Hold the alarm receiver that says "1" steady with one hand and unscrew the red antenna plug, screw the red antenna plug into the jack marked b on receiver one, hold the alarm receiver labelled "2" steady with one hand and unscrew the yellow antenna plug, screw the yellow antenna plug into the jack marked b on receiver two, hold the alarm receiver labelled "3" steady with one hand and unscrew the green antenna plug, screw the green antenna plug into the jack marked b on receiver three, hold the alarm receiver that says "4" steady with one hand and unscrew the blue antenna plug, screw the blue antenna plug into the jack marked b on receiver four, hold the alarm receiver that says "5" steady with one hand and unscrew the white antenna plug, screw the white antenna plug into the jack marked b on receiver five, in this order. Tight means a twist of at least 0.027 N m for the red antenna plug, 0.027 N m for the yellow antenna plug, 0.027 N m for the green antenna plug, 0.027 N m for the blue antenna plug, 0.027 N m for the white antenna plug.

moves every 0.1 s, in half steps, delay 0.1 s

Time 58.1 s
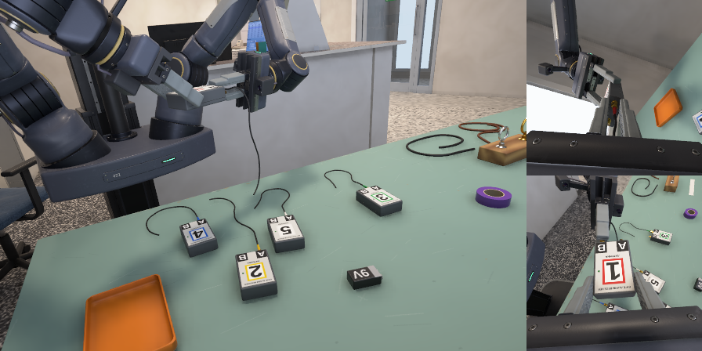C523 R467522386550566556575500434054e374457392 L475522401434500425467590529014e502465498

L498498500580500592500
L498498502582500592500
L498498502582500594500
L498498500580500592500
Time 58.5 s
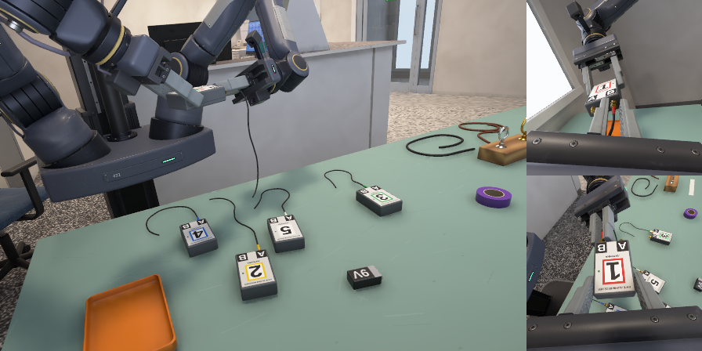C523 R467522386550566556575500434054e374457392 L475522401433500425427521565014e500463496

L498498500580500592500
L498498502580500590500
L498498502580500590500
L498498502582500592500
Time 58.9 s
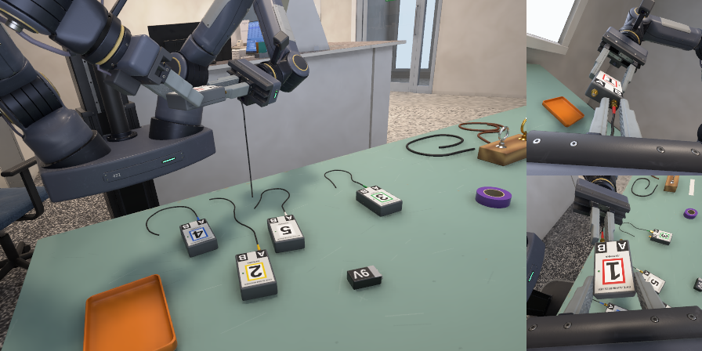C523 R467522386550566556575500434054e374457392 L475522401433500425442437552014e498462494

L498500500580500592500
L498500500580500592500
L498498502578500590500
L498498502572500580500
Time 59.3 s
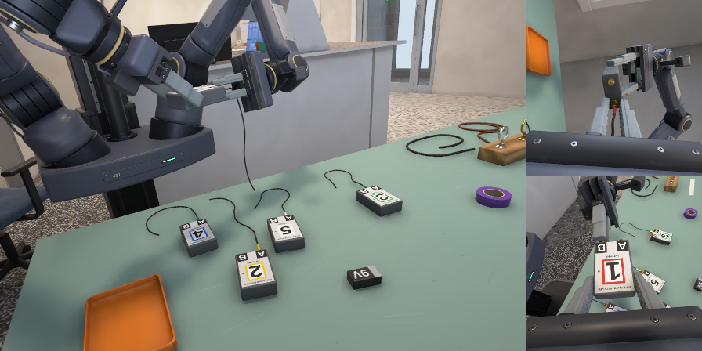C523 R467522386550566556575500434054e374457392 L475522401433500425501400500014e497461492

L498498502558500564486
L498500500534500538500
L498500500512500514500
L498498502502500502500
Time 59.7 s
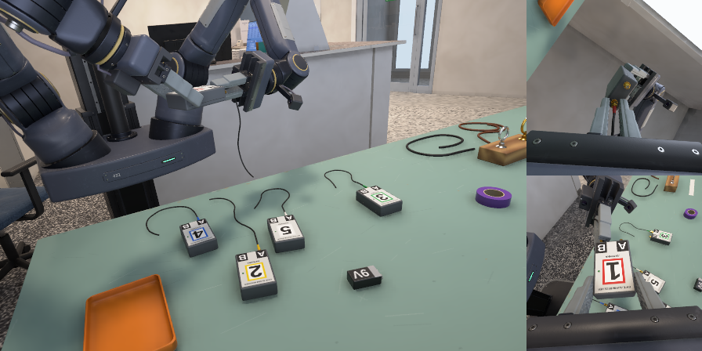C523 R467522386549566556575500434054e374457392 L475522401434500425537413467007e496461491

L498498502
hold
hold
L498498500470500466500
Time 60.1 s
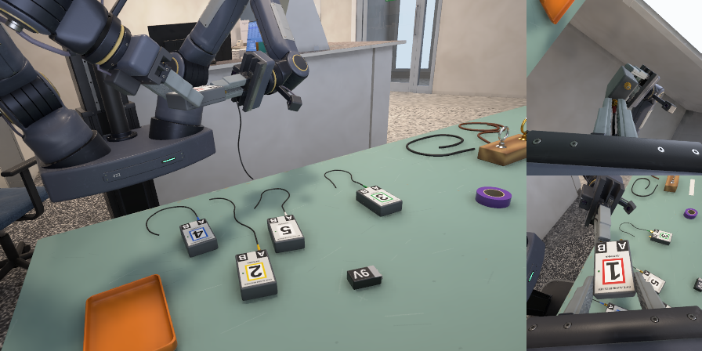C523 R467522386549566556575500434054e374457392 L475522401434500425538414466007e496460491

L498498502440500432500
L498498502428500416500
L498500502428500416500
L498500500426500416500
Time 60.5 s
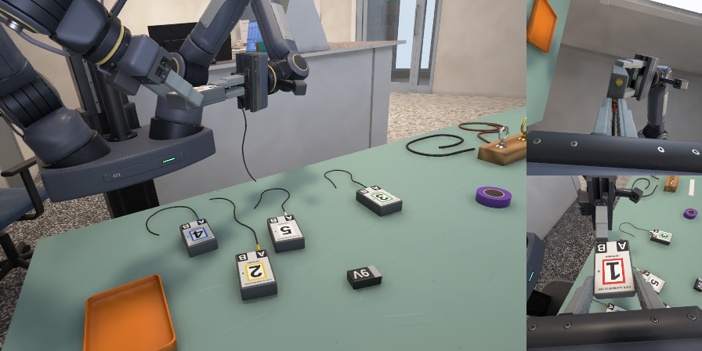C523 R467522386550566556575500434054e374457392 L475522401434500425494400505007e497461493

L498500500426500416500
L498498502426500416500
L498498502428500416500
L498498502428500418500
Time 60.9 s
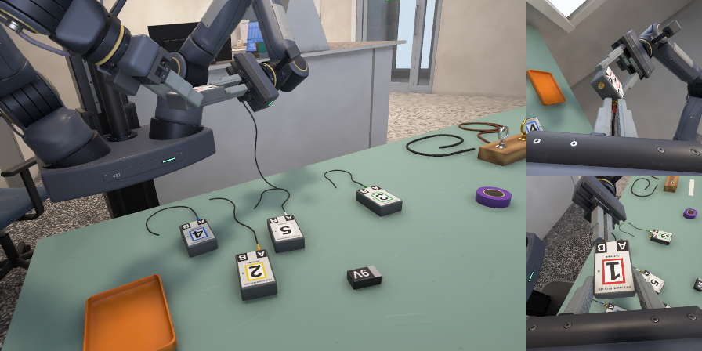C523 R467522386550566556575500434054e374457392 L475522401434500425441438552007e499462494

L498498502428502418500
L498498502426502416500
L496498500428500418500
L496498502428500418500
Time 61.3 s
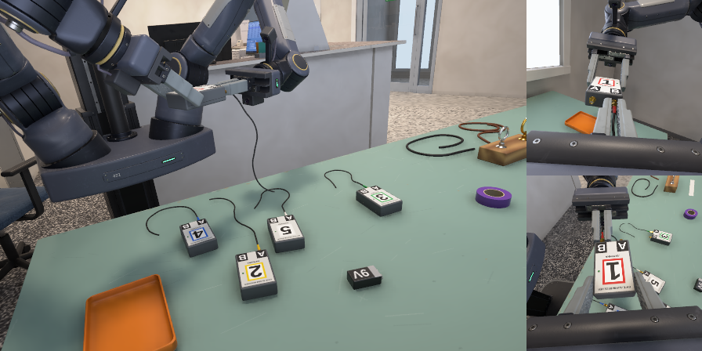C523 R467522386550566556575500434054e374457392 L475522401434500425426513566007e500463496

L496498502426500416500
L498498502428502418500
L498498502430502420500
L498498502442500434500
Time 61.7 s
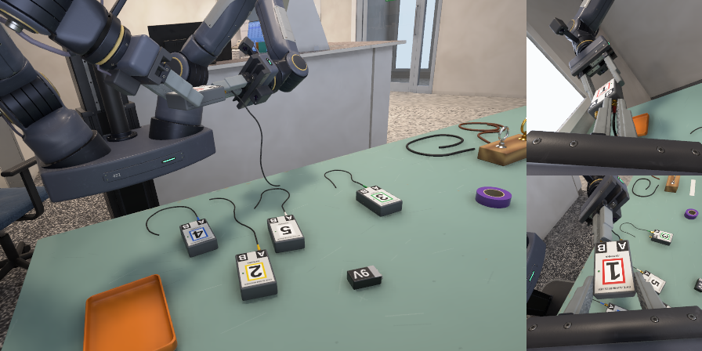C523 R467522386549566556575500434054e374457392 L475522401434500425456581539007e501465498

L496498502458500452500
L496498502468500464500
L498498502476502472500
L498500500486502484500
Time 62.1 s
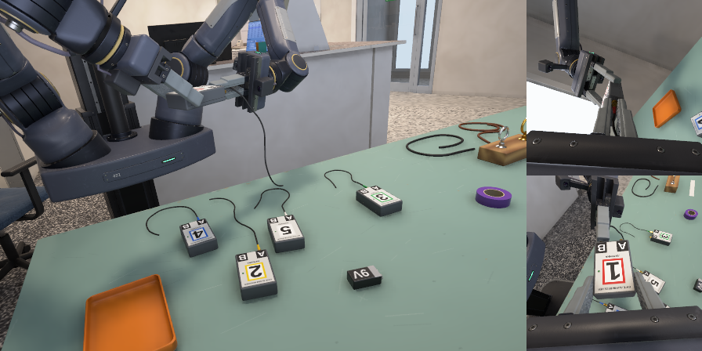C523 R467522386550566556575500434054e374457392 L475522401434500425486598512008e502465499

L498498500494500494500
hold
L498498502
L498498502500500500514
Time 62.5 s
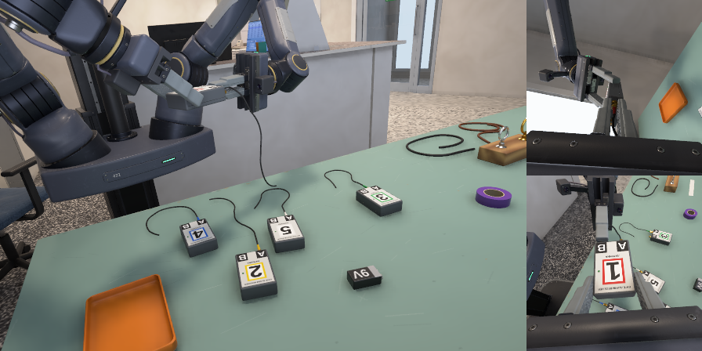C523 R467522386550566556575500434054e374457392 L475522401434500425490599508008e502466499

hold
hold
hold
hold
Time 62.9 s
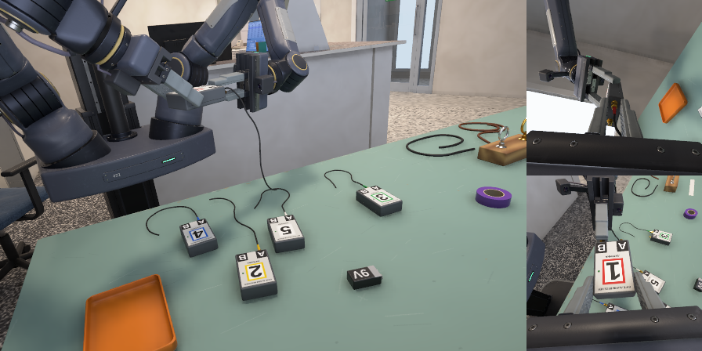C523 R467522386550566556575500434054e374457392 L475522401434500425490599508022e502466499

L500500504516500518500
L506500510542498546540
L506498510562494566540
L504498508570492570538
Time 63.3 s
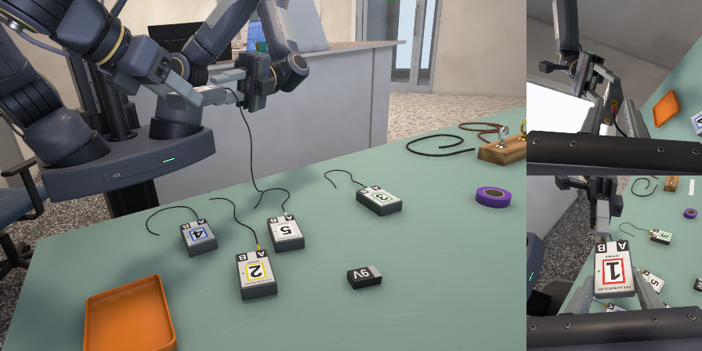C523 R467522386550566556575500434054e374457392 L476522402434501425470591527043e501464499

L500498504572492570500
L500498502576490566500
L502500498580490562500
L504498496580492558500
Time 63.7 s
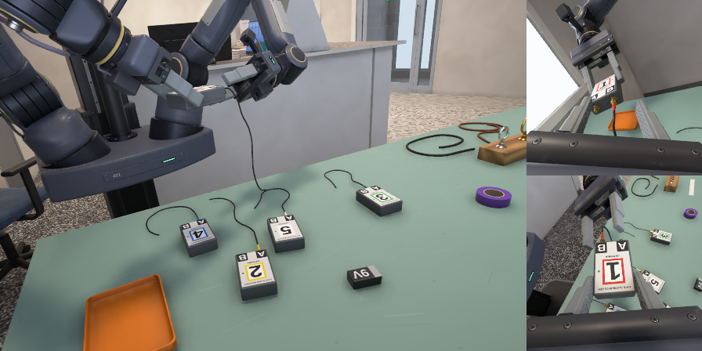C523 R467522386549566556575500434054e374457392 L476522403437511423432540561067e494458499

L508498492568494536500
L510500490546498504500
L504498486532500484500
L494498482528500478500
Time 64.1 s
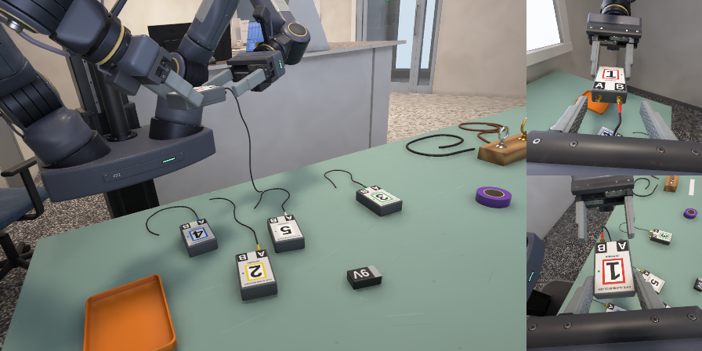C523 R467522386550566556575500434054e374457392 L478522401437532430426500567074e489453497

L482498476526498476500
L474500470524498476500
L470498470520500480500
L470498468516500486500
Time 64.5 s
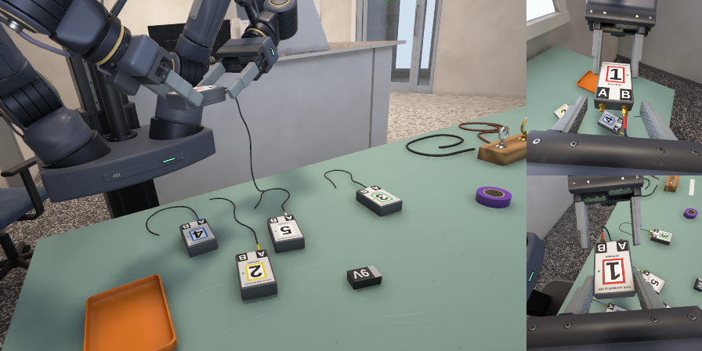C523 R467522386550566556575500434054e374457392 L475522395444554437425500566074e482449494

L474498474512500490500
L482498484506500494460
L490498492502500496460
L496498498500500498460
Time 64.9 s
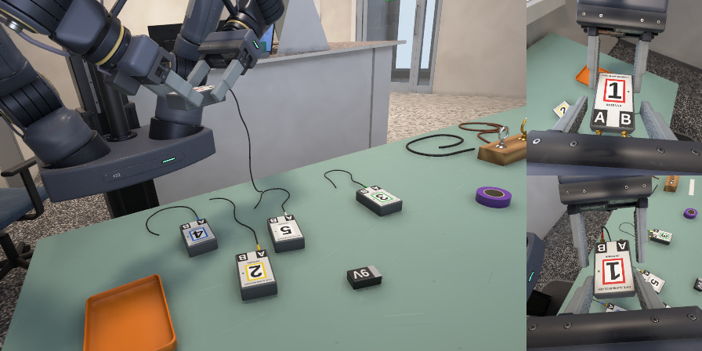C523 R467522386550566556575500434054e374457392 L470522390448562442425500567074e480449491

L498498500500500500500
L498498502500500500460
L498500502500500500460
L498500502500500500490
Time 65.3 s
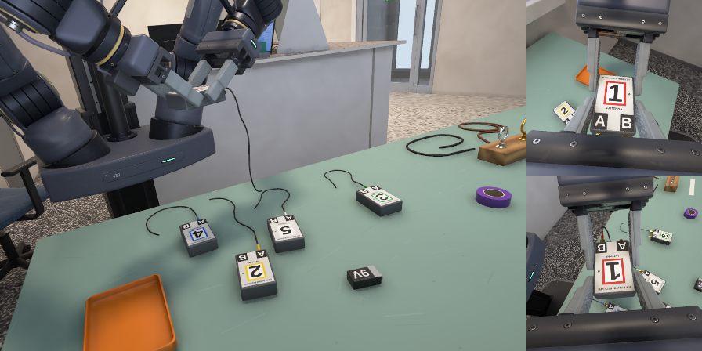C523 R467522386549566556575500434054e374457392 L470522390448563442425500566054e480449491

L498500502500500500490
L498498502500500500490
hold
hold
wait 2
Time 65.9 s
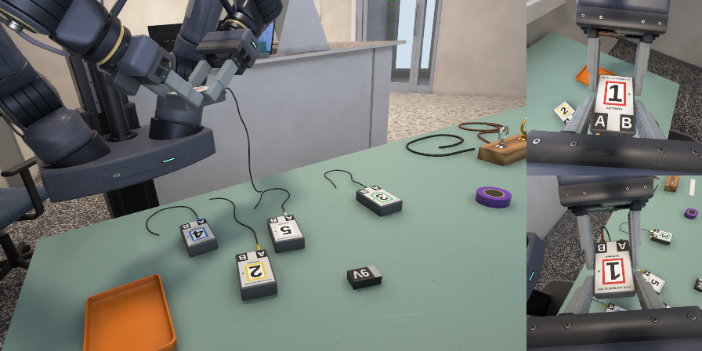C523 R467522386549566556575500434054e374457392 L470522390448563442425500566054e480449491

R498498502500500500520
hold
hold
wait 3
R496496498
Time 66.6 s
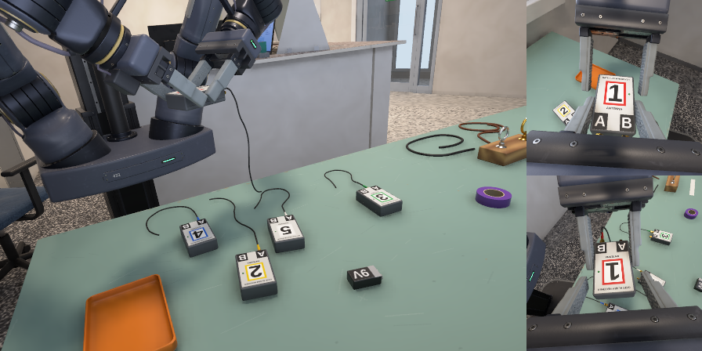C523 R467522386549566556575500434074e374457392 L470522390448563442425500566054e480449491

R486482486
R476468474
R472464472
R476468476 L504502502500496500500
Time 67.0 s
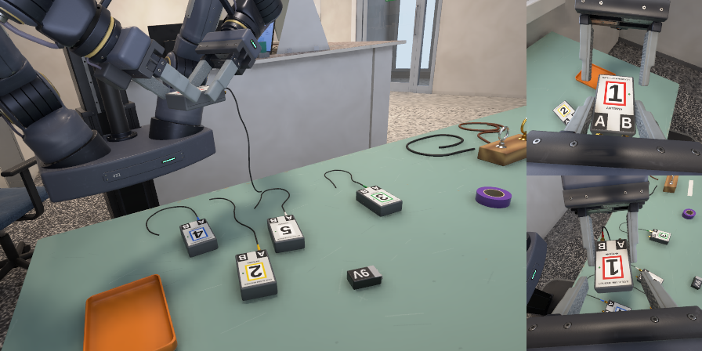C523 R463518382549566556575500434074e372456392 L470522390448563442425500566054e480449491

R486482488 L526514498502484498500
R494494498 L550526492506470496500
L572538488508456496500
L586546486506448496500
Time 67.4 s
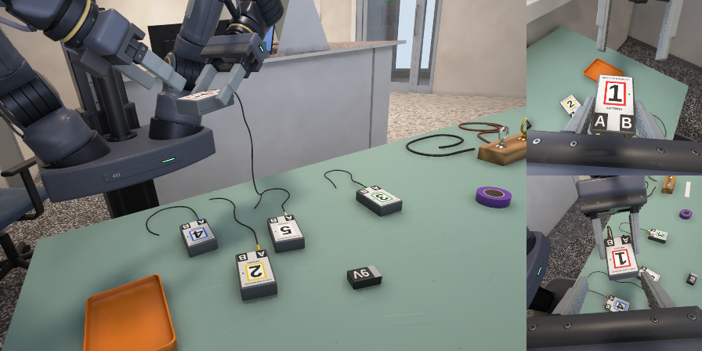C523 R461515380549566556575500434074e371456392 L477526388458565437416499554054e480449490

L602554486506440496500
R500498502 L612560484506436496500
L612564482504438498500
L608568480502444498500
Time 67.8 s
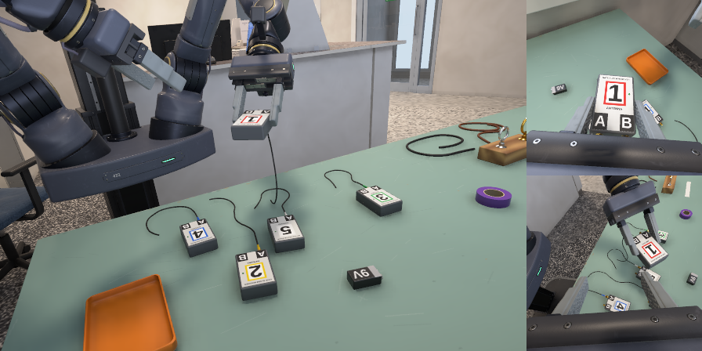C523 R461515380549566556575500434074e371456392 L499538385490569428401500514054e483452484

L604572474502450498500
L598572470500458500500
L592574466498464500500
L588576464498470498500
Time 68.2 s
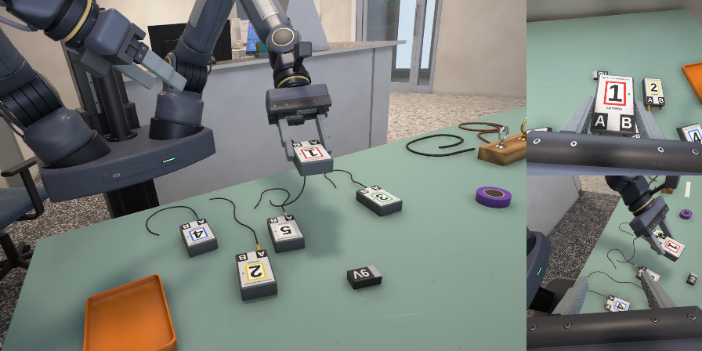C523 R461515380549566556575500434074e371456392 L521553378514570430402499480054e491462472

L578572462496478496500
L568568464494482496500
L558562472492484498500
L548560476492486498500
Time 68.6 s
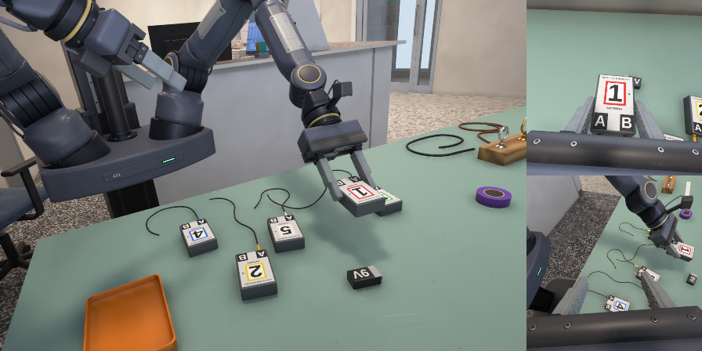C523 R461515380549566556575500434074e371456392 L537569371526568431406500465054e501478465

L536556482492490496500
L526552486492494496500
L516542492
L510536496498498500500
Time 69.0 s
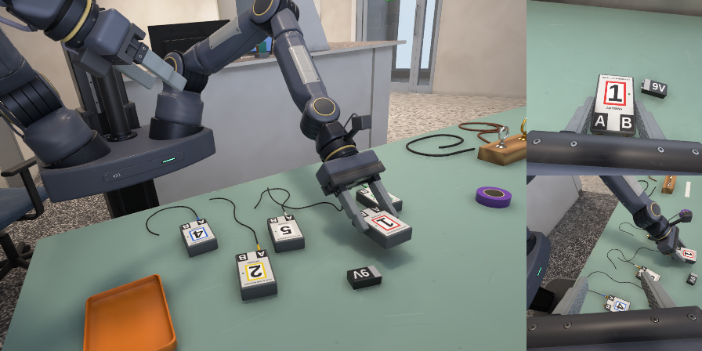C523 R461515380549566556575500434074e371456392 L544581367532564430409500458054e510495467

L504526498
L502518498500498498500
hold
hold
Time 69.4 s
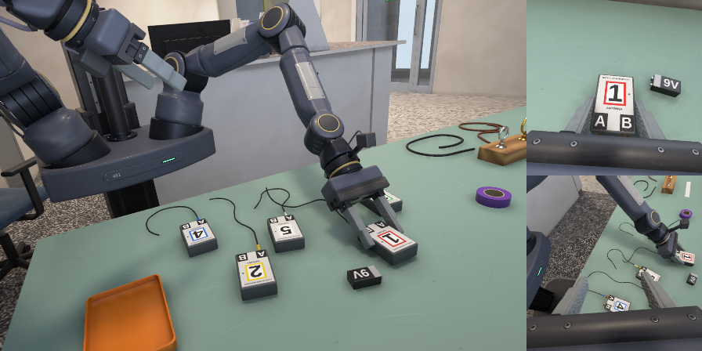C523 R461515380549566556575500434074e371456392 L546587366533563430410500457054e512499466

L498498502500500500520
hold
hold
L498498502
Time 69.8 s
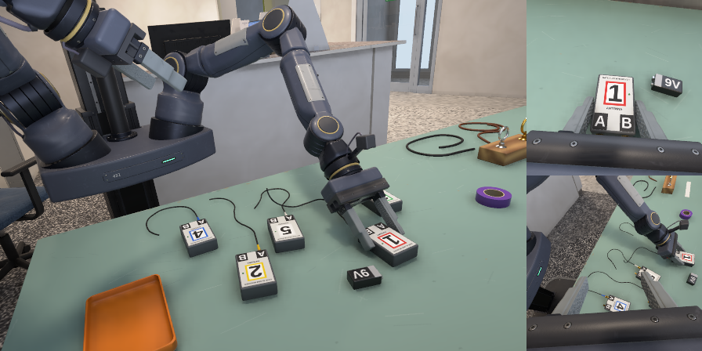C523 R461515380549566556575500434074e371456392 L546587366533563430410500457071e512499466

hold
hold
R498498498498500500500 L494470510
L486440518
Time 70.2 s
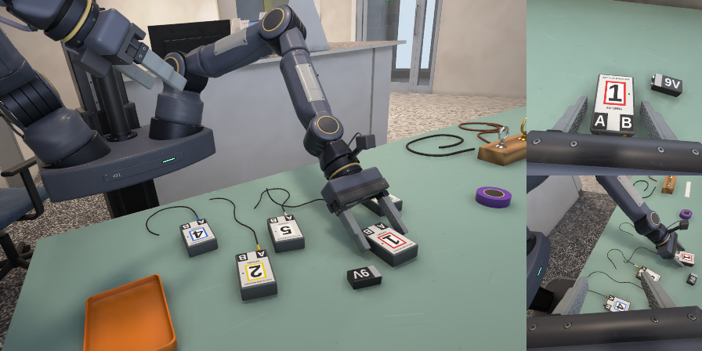C523 R461515380549567556575500434074e371456392 L545585367533563430410500457074e512498467

R496498500 L466418522500504500500e474418516
R496500500 L442418520500506500500e464412514
L412436504500510500500e466432506
L384462489502514502500e472458496
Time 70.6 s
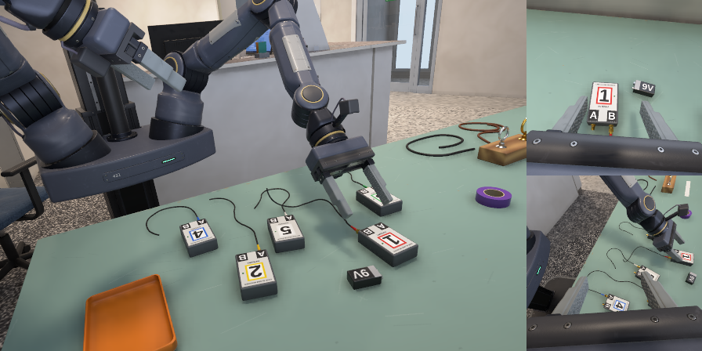C523 R461515379549567556575500434074e371456392 L534569370530563428408500461074e506481471

L374486479502518502500e480480486
L374496475502518500500
L380504477500518500500
L390510478500516500500
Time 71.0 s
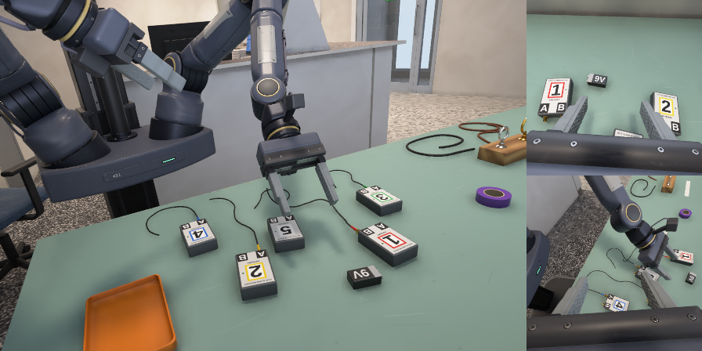C523 R461515379549567556575500434074e371456392 L508567365521564426404500473074e502478467

L408518482500512500500
L420522484502510500500
L438522488502510500500
L450516492500508502500
